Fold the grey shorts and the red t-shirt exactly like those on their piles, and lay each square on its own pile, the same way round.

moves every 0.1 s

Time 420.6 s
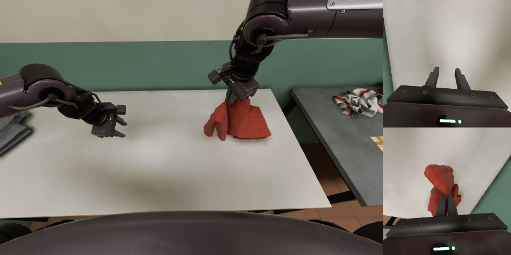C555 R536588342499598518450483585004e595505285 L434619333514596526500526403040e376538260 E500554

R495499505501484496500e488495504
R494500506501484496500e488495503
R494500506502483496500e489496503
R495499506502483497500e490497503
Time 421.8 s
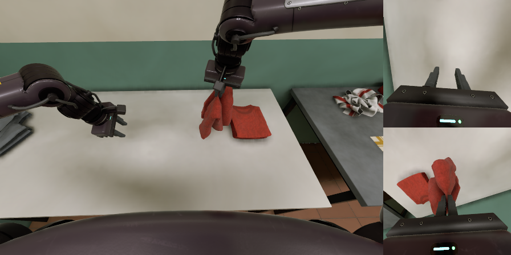C555 R527589352501597524403496523004e582500289 L434619333514596526500526403040e376538260 E500554

R495500507502484496500
R495501507501484496500
R495500507501484495500e486496502
R495500507502484495500e486496502
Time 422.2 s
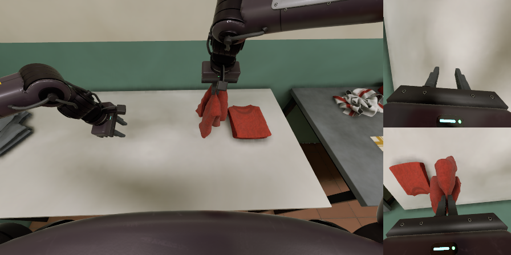C555 R524589356502597526400502499004e577499290 L434619333514596526500526403040e376538260 E500554

R495500507502484496500e489498502
R495501507502483496500e490501503
R496501507502483496500e492504505
R496500507501484496500e495507508
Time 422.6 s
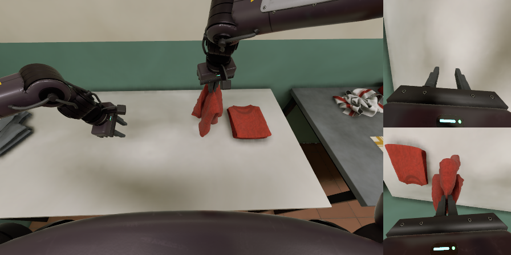C555 R522590359501596529404509474004e574499290 L435619333514596526500526403040e377538260 E500554

R495500507501484496500e493506507
R496501507502484495500e491503505
R496501507502484495500e493505505
R496500507502484495500e495507507
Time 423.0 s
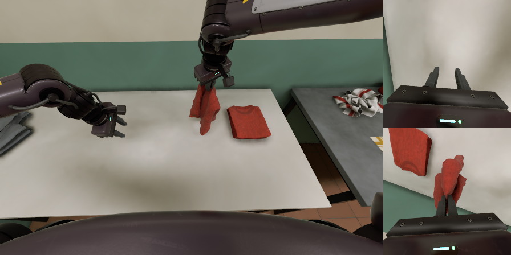C555 R520591363501595531414517452004e572501292 L435619333514596526500526403040e377538260 E500554

R496501506501484495500
R496500506501484495500
R496501507502485495500
R496500507502485494500e490504504
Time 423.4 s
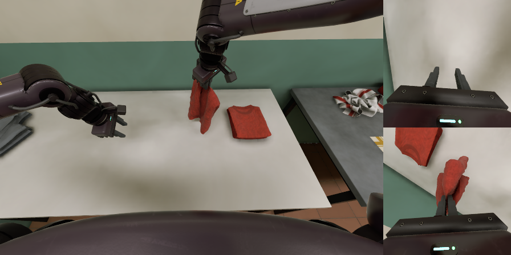C555 R517591367501594533429524434004e569502294 L435619333514596526500526403040e377538260 E500554

R497501506502485494500e493508506
R497501507502485494500e493506505
R497501507502485494500
R497500507502484494500e492504504
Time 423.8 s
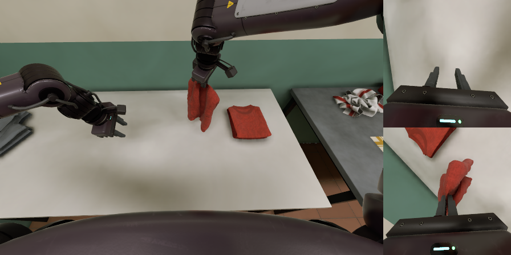C555 R516592370502594535446531421004e566503295 L435619333514596526500526403040e377538260 E500554

R497501506502484494500e495508506
R497501506501485495500e494507505
R498501507502485495500e494507506
R498501507502485494500e496508506
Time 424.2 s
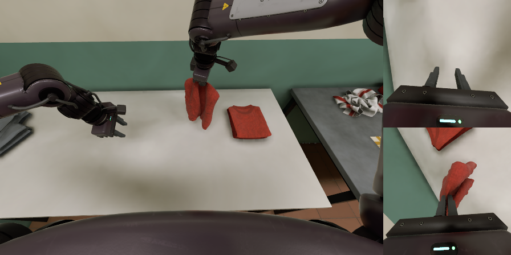C555 R514593374502593538472537411004e564505297 L435619332514596526500526403040e377538260 E500554

R498501507502485494500
R497501506502484494500
R497500506502486495500e494505503
R499499503501492497500e497506504
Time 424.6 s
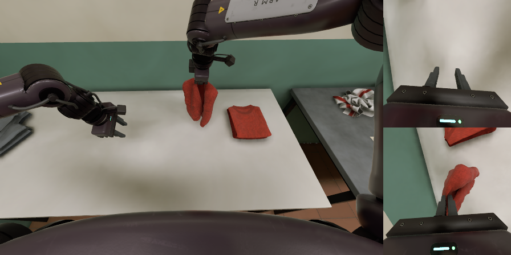C555 R512594377501591541496541409004e563507298 L435619332514596526500526403040e377538260 E500554

R501499500500497499500
hold
R501500498
hold
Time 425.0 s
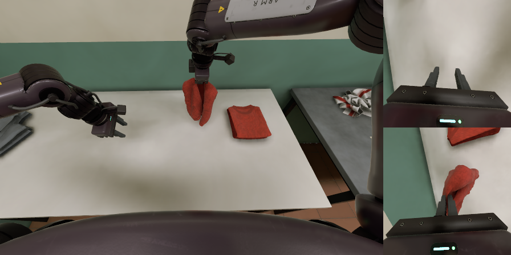C555 R512594377501591541498541409004e563507298 L435619332514596526500526403040e377538260 E500554

hold
hold
hold
hold
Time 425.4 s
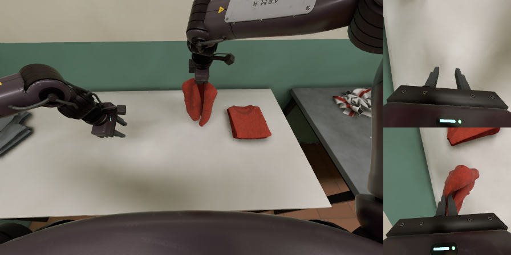C555 R512594377501591541498541409004e563507298 L435619332514596526500526403040e377538260 E500554

hold
hold
hold
hold
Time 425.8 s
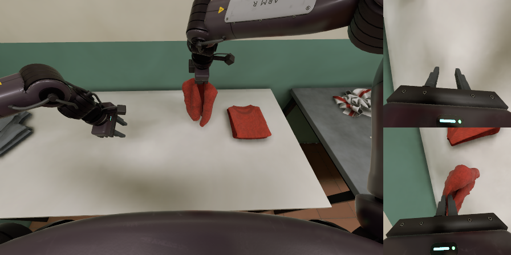C555 R512594377501591541498541409004e563507298 L435619332514596526500526403040e377538260 E500554

hold
hold
hold
hold
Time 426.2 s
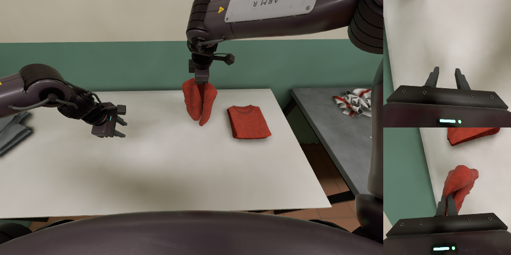C555 R512594377501591541498541409004e563507298 L435619332514596526500526403040e377538260 E500554

hold
hold
hold
hold
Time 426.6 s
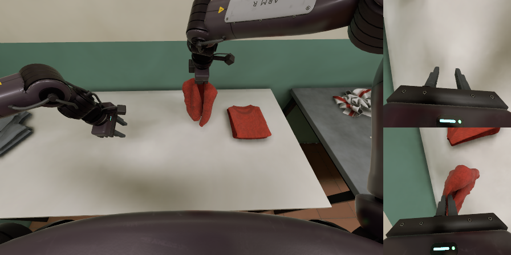C555 R512594377501591541498541409004e563507298 L435619332514596526500526403040e377538260 E500554

hold
hold
hold
hold
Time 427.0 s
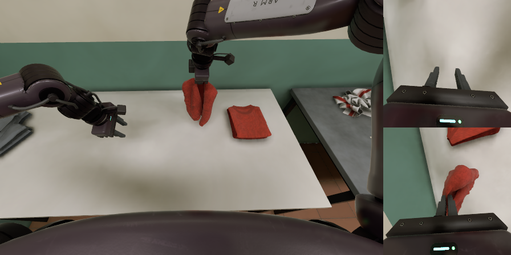C555 R512594377501591541498541409004e563507298 L435619332514596526500526403040e377538260 E500554

hold
hold
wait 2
L506492505500501498504
L511484511501502495510
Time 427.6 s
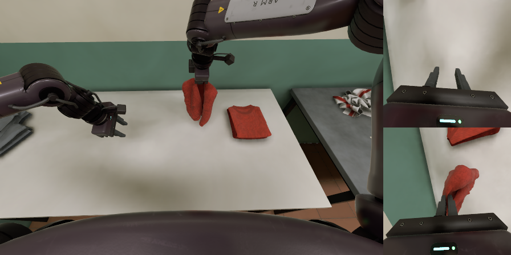C555 R512594377501591541498541409004e563507298 L436618333515595526500526403040e377537261 E500554

L514479516501502493500
L517477518501502492517
L520475520502503491500
L522475521502504490507
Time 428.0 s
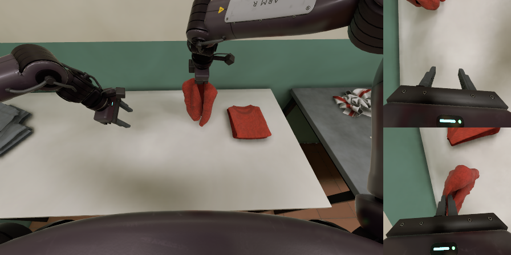C555 R512594377501591541498541409004e563507298 L442608342528592527500528404057e379535264 E500554

L525475522501504489500
L527476523501504489508
L528479524502504489500
L530482524502504488503e512495519
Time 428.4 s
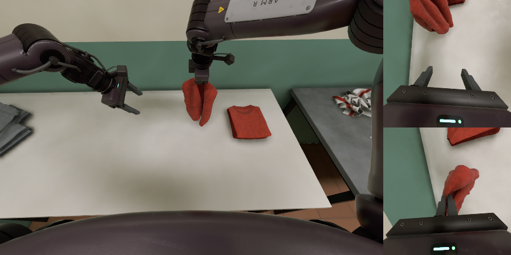C555 R512594377501591541498541409004e563507298 L454598352544586526498530404072e382533271 E500554

L531486523502503488500
L531489522502503489500
L532491521501503491500
L532492521501503491500
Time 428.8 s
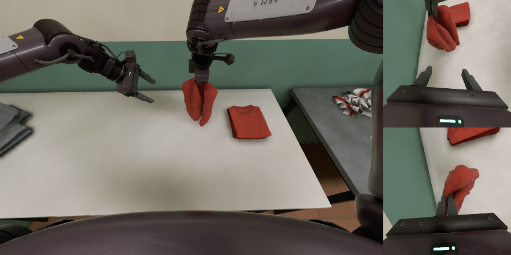C555 R512594377501591541498541409004e563507298 L465594361558578525499531405075e388532279 E500554

L532493519502503492500
L531495517502502492500
L529495515501502493500
L526497513501502494500
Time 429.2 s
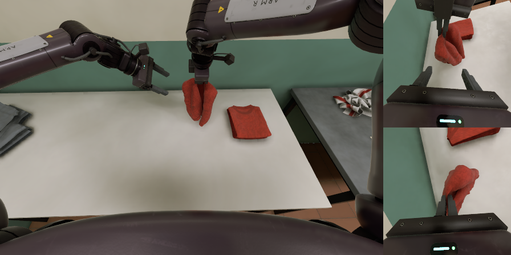C555 R512594377501591541498541409004e563507298 L480591371568569523499533406075e394535287 E500554

L523497511501502494500e516502515
L519498508501501495500e513503512
L511498504
hold
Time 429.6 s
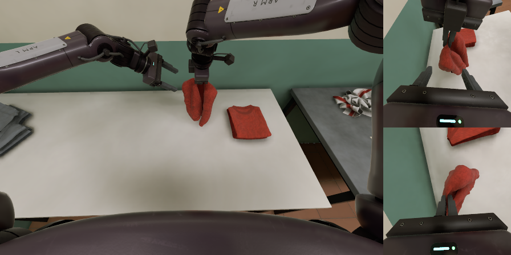C555 R512594377501591541498541409004e563507298 L488591375573564522499534406075e398536291 E500554

L501499498
hold
hold
hold
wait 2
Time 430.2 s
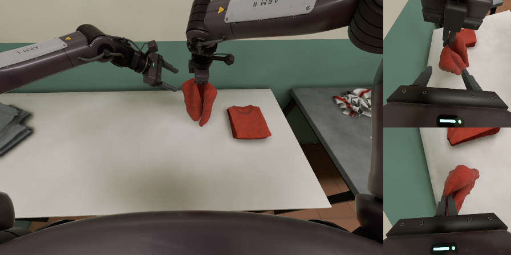C555 R512594377501591540498541409004e563507298 L488591375573564523499534406075e398536291 E500554

hold
hold
hold
L505502500
L508505501500501500500
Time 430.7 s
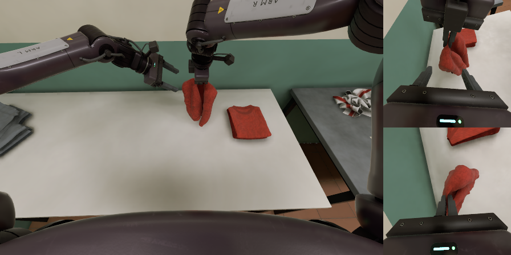C555 R512594377501591541498541409004e563507298 L489592375573564522499534406075e399537292 E500554

L511508502
L513509503500500500497
L515510503
L515510503501500500496
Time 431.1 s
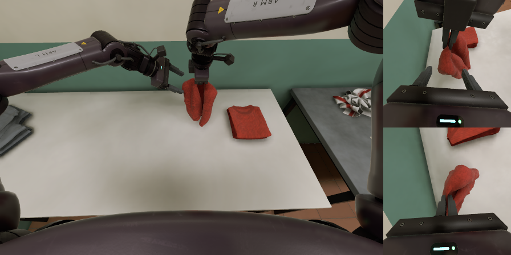C555 R512594377501591541498541409004e563507298 L494596377574564522498534406075e402539295 E500554

L514510502
L513509502
L511508502
L509506502
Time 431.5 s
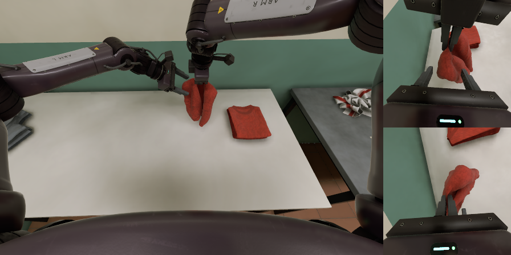C555 R512594377501591541498541409004e563507298 L499600378574564522498534406071e406541298 E500554

L506503500
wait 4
L501499499500500500464
hold
hold
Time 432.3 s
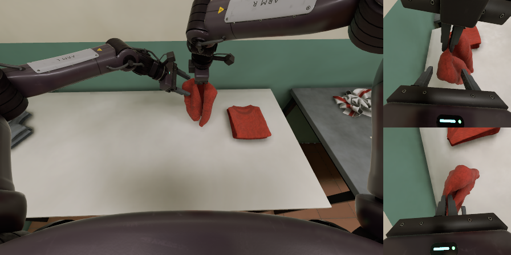C555 R512594377501591541498541409004e563507298 L500601379574564522498535406071e407542299 E500554

hold
hold
hold
hold
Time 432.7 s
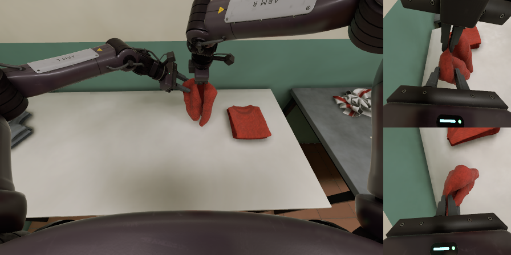C555 R512594377501591541498541409004e563507298 L500601379574564522498534406035e407542299 E500554

hold
L500499498500500500490
L500499498500500500490
L501499499500500500491
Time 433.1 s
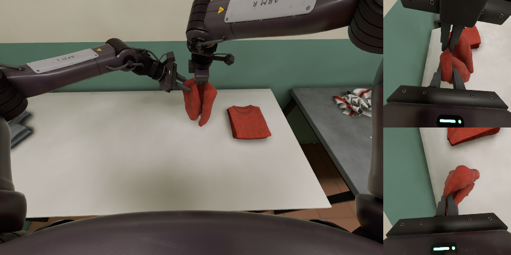C555 R512594377501591541498541409004e563507298 L500601379574564522498534406025e407542298 E500554

L501499499
hold
hold
hold
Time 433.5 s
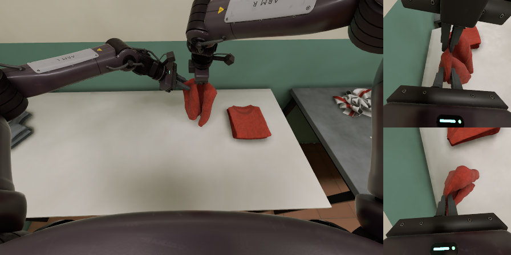C555 R512594377501591541498541409004e563507298 L500601379574564522498534406016e407542299 E500554

hold
L501499498500500500492
L501499499500500500492
hold
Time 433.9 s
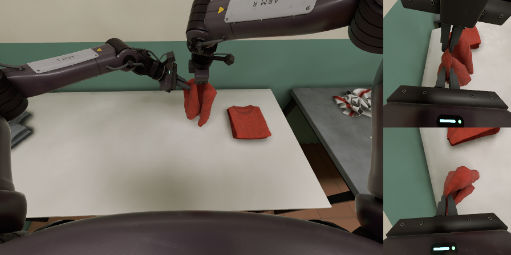C555 R512594377501591541498541409004e563507298 L500601379574564522498534406008e407542299 E500554

hold
hold
hold
hold
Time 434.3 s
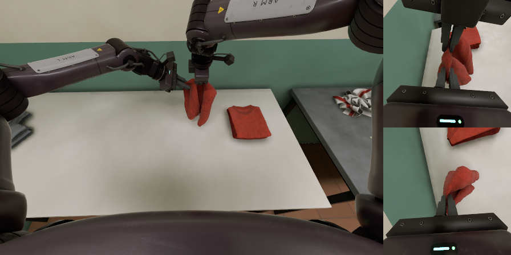C555 R512594377501591541498541409004e563507298 L500601379574564522498534406008e407542299 E500554

hold
hold
hold
hold
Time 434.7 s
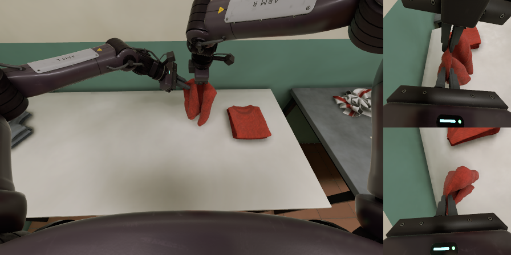C555 R512594377501591541498541409004e563507298 L500601379574564522498534406008e407542299 E500554

hold
hold
hold
hold
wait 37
